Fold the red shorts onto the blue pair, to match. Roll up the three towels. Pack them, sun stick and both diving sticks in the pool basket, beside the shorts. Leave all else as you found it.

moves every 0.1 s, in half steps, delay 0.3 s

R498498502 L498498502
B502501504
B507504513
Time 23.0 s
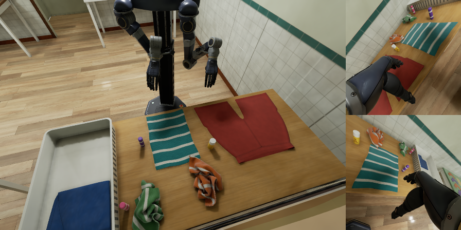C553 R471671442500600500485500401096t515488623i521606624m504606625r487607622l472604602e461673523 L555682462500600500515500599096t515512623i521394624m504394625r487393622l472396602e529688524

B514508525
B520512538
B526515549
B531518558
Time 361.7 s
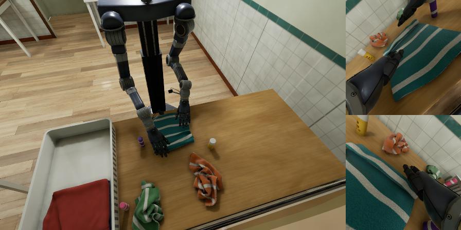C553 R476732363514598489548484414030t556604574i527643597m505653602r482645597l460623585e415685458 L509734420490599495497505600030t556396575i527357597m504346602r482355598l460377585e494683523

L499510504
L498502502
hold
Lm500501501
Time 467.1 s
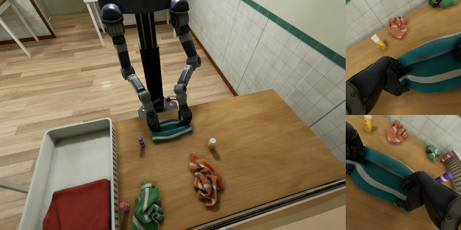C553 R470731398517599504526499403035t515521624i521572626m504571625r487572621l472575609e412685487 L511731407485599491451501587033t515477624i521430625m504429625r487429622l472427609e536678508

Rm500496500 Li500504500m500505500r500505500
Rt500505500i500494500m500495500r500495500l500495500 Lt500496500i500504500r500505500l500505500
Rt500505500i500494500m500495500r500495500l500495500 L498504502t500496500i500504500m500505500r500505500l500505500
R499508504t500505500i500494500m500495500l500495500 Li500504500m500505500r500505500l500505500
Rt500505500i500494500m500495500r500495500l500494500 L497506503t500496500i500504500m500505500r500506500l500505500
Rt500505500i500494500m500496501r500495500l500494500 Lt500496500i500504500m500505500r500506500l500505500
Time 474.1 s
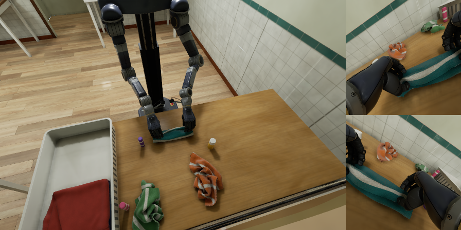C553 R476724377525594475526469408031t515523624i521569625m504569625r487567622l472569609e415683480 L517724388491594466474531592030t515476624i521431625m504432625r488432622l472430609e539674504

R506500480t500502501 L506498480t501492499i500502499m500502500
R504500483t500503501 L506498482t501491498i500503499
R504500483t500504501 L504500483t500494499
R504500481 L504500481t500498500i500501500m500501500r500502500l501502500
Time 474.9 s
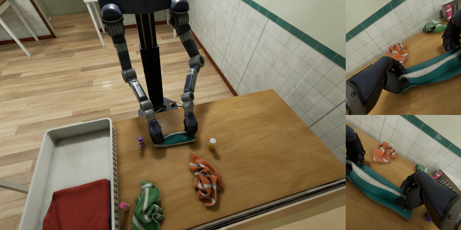C553 R479725368525594475526469408028t515524625i521568625m504568625r487568622l473571609e418679471 L519725379491594466475531592018t516467623i521434624m504434625r488437622l473435609e539669495

R505498485502502502500 L505496485502500500500l500502500
R503492487507500503500t500501499 L505492487506500501500i500501500m500501500
R502484489511500502500t500500499 L502482489511500502500
R500474492513500503500 L501474494513500503500e516462470
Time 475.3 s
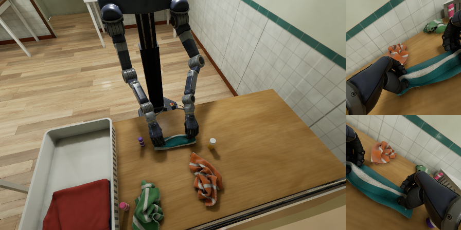C553 R480725363524594476525470408027t515526625i521568625m504568625r487568622l473571609e421676467 L521725374491594467475530592020t516470624i521433625m504435625r488439622l472437609e538666490

R500462498513500503500 L500462498513500503500r500501500e519462475
R500454502511500504500 L500454502511500504500
R499468504t500499501 L497468505507500503500t499505500i500498500m500496500r500492500l500492500
hold
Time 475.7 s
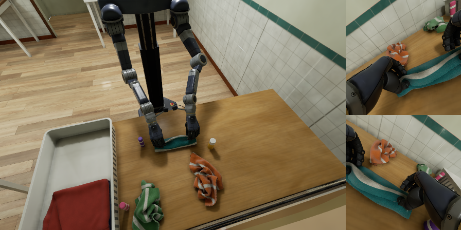C553 R480720362522596485526479406027t515526624i521568625m504568625r487568622l473571609e422672462 L521720372489596475474521594020t516470624i521434625m504435625r488439622l472438609e541659485

Li500498500
hold
hold
hold
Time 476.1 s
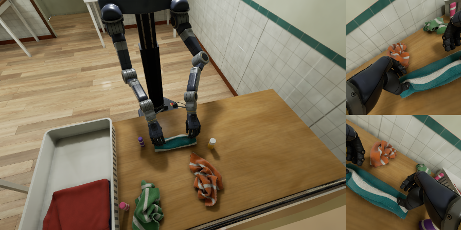C553 R480716362521597488526482405028t515525625i521568625m504568625r487568622l473571609e422671461 L521716373488597478474518595027t515474624i521432625m504432625r488432622l472430609e542657484

hold
hold
L499498504
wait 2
R498496502
hold
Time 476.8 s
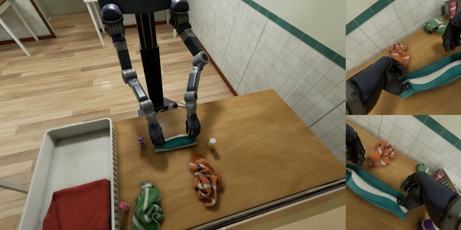C553 R480716362521597488526482405028t515525625i521568625m504568625r487568622l473571609e422671461 L521716373488597478474518595028t515474624i521432625m504431625r488431622l472430609e543657484

hold
L499498504
R499498504 L497498507 B501500500
R499498506 L497498507 B502500500
R498500509 L498500509 B503500500
R496500511 L496500511 B504500500
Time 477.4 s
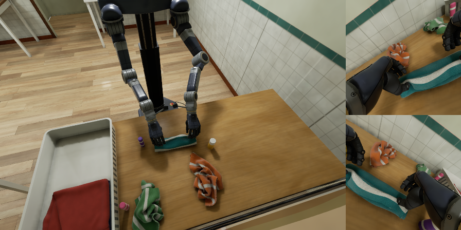C553 R480716362521597488526482405028t515525625i521568625m504568625r487568622l473571609e422672461 L521716373488597478473518595028t515474624i521432625m504431625r488431622l472430609e543657484

R496498511 L495500513 B506500500
R495498513 L495498513 B507500500
R495498515 L497498515 B507500500
R494500518 L496498517 B508500500
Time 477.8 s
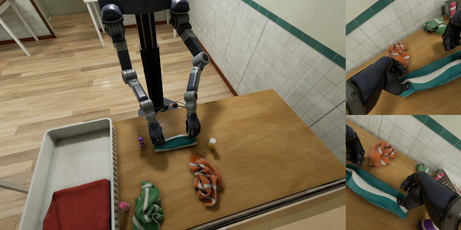C553 R480716362521597487526482405028t515525625i521568625m504568625r487568622l473571609e422673461 L521716373488597478473518595028t515474624i521432625m504431625r488431622l472430609e544659484

R494498522 L493498522 B509500500
R494498522 L493500522 B510500500
R494500522 L493500522 B511500500
R493500524 L493498524 B512500500
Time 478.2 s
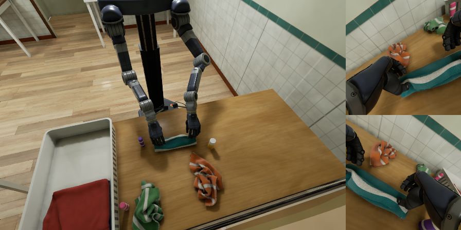C553 R480716362521597487526482405028t515525625i521568625m504568625r487568622l473571609e421675461 L521716373488597478474518595028t515474624i521432625m504431625r488431622l472430609e546661484

R491500526 L493498526e509504514 B512500500
R491498526 L491500526e509504514 B513500500
R492498528 L492500528e504510518 B514500500
R492500528 L492498530e502514520 B514500500
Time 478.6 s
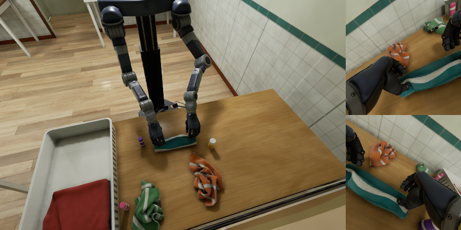C553 R480716362521597487526482405028t515525625i521568625m504568625r487568622l473571609e421678460 L521716373488597478473518595028t515474624i521432625m504431625r488431622l472430609e549663483

R492500528 L492498530 B515500500
R490498531 L490500531 B516500500
R491498533 L490500531 B516500500
R491500533 L491500533 B516500499
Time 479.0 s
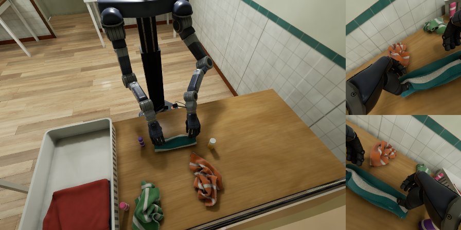C553 R480716362521597487526482405028t515525625i521568625m504568625r487568622l473571609e420681459 L521716374488597478473518595028t515474624i521432625m504431625r488431622l472430609e552666483

R491498533 L491498535 B516500499
R491498533 L489498533 B516500500
R491500535 L489500533 B516500500
R491500535 L491500533 B517500500
